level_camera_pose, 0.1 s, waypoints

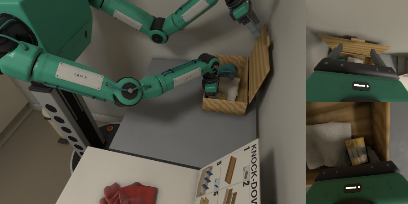R 202 767 713, 22 97 -6, -29 1 -96, 61. L 344 459 782, 62 76 -19, -29 0 -96, 90. Camera 1616, -9 72 68, 99 13 0
R551692428522597494471501404061 L586615445562576481471500404090

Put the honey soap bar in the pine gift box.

R551688428522597495471501404061 L586615445561577481471500404090
